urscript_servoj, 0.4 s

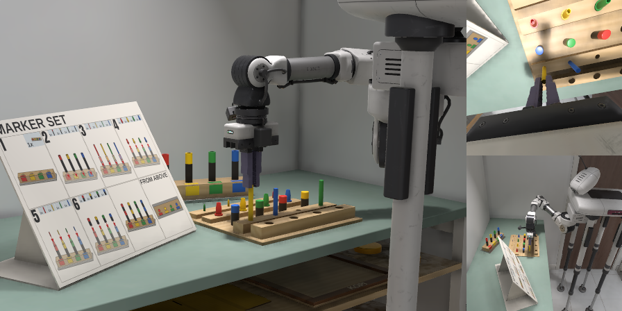R joints 55 106 -76 135 -69 88 -98, 548 92 110, -1 0 -100, -1 -100 0, 9. Torso joints 565. Base. Camera -597 1136 429, 74 -65 -17, -66 -76 1
servoj([0.9545, 1.8434, -1.3261, 2.3573, -1.1984, 1.5418, -1.7044])
rq_move(234)
set_torso([0.565])
set_base([0.000, 0.000, 0.0000])

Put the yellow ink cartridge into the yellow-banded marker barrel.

servoj([0.9587, 1.8740, -1.2387, 2.2385, -1.1187, 1.6296, -1.7905])
rq_move(236)
